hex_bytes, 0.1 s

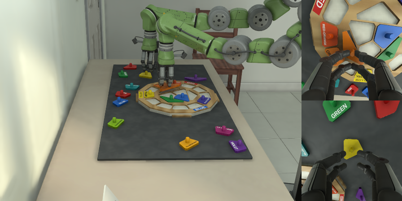R 4 575 1644, 0 100 -1, 33 1 94, 26, tips 18 -21 146, 18 21 147, -18 21 147, -18 -21 147. L 69 573 1438, 0 100 0, 13 0 -99, 6, tips 18 12 145, 18 -10 145, -18 -5 143, -18 4 143. Base. Camera 632, 1 42 91, 100 -2 0

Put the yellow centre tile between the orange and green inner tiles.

800800800800800800CB4800800800800800800800800800800800800801806800800800800FFF800800800800800800800800800800800800800800800
